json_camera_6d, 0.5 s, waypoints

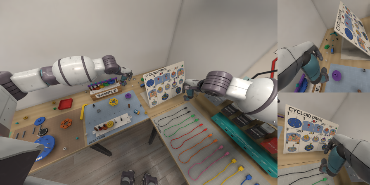R 302 19 614, 0 64 76, 15 -76 64, 10, tips 24 37 133, 26 80 135, 9 54 93. L -94 -84 759, 0 65 76, -46 68 -58, 19, tips 24 -31 134, 25 -85 136, 9 -54 93. Base. Head 9 50. Camera 710, 0 -64 -76
{"right": {"position": [0.302, 0.019, 0.614], "rotation": [-0.989, -0.111, 0.094, 0.146, -0.757, 0.637], "gripper": 0.010, "thumb": [0.024, 0.037, 0.133], "index": [0.026, 0.080, 0.135], "middle": [0.009, 0.054, 0.093]}, "left": {"position": [-0.094, -0.084, 0.759], "rotation": [0.890, 0.349, -0.294, -0.457, 0.676, -0.578], "gripper": 0.019, "thumb": [0.024, -0.031, 0.134], "index": [0.025, -0.085, 0.136], "middle": [0.009, -0.054, 0.093]}, "base": [0.000, 0.000, 0.000], "head": [0.150, 0.871]}

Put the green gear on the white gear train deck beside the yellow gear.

{"right": {"position": [0.302, 0.019, 0.614], "rotation": [-0.989, -0.112, 0.093, 0.145, -0.757, 0.637], "gripper": 0.009, "thumb": [0.024, 0.037, 0.133], "index": [0.026, 0.079, 0.135], "middle": [0.009, 0.054, 0.093]}, "left": {"position": [0.011, -0.175, 0.906], "rotation": [0.833, 0.427, -0.353, -0.554, 0.631, -0.543], "gripper": 0.019, "thumb": [0.024, -0.031, 0.134], "index": [0.025, -0.086, 0.135], "middle": [0.009, -0.054, 0.093]}, "base": [0.000, 0.000, 0.000], "head": [0.149, 0.870]}
